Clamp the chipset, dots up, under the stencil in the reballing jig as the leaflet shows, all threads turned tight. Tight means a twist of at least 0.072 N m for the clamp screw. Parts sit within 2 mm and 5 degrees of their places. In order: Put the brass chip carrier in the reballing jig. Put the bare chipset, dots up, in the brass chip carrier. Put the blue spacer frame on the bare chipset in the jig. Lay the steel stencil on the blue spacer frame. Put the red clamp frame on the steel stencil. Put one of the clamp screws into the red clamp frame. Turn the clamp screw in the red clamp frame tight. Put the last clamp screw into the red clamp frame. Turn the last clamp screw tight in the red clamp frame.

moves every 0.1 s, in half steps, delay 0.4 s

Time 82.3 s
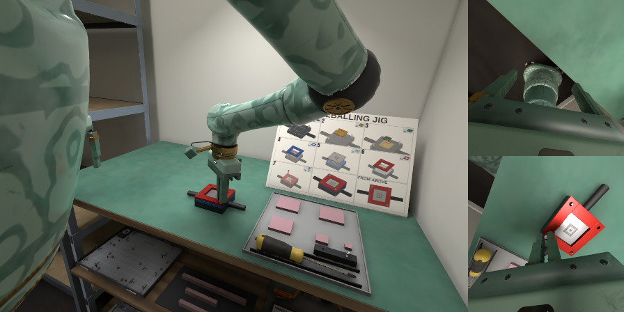C520 R497587387500600500456500590008e538505334 L397567387499600500599501511110e341518344

R500502496498618498500
R500502496498616500500
R500502496498618500500
R500502498498618500500
R500502498498620500500
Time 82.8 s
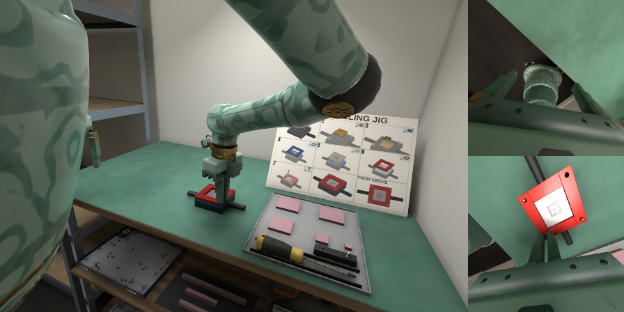C520 R497588387500600500570500571008e538506333 L397567387499600500599501511110e341518344

R500502498500618498500
R500500498500618498500
R500500500498618500500
R500500500498616500500
R500500500500616498500
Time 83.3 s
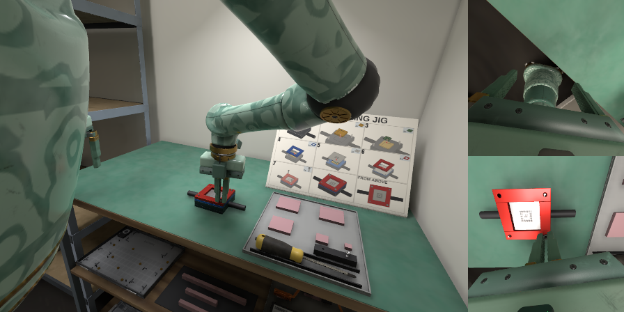C520 R496588387499600500595500470008e538508332 L397567387499600500599501511110e341518344

R502500500500608498500
R502500500500568500500
R502500498500524500500
hold
hold
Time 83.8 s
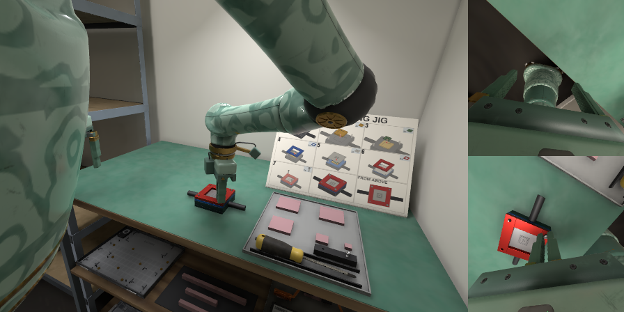C520 R496588387500600500515500401008e537509331 L397567387499600500599501511110e341518344

R504500498500450500510
R504500498500400500507
R502500500500382500500
R500500500500382500500
R500498500500382500500
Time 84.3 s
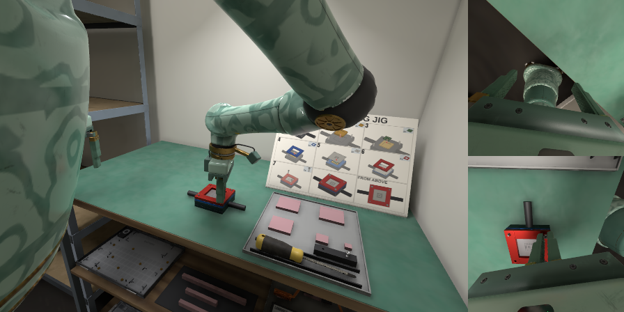C520 R496588387500600500484500401008e536510331 L397567387499600500599501511110e341518344

R500498500502382500500
R500498498500382502500
R500500498500382502500
R500500500500382500500
R498500500502382500500
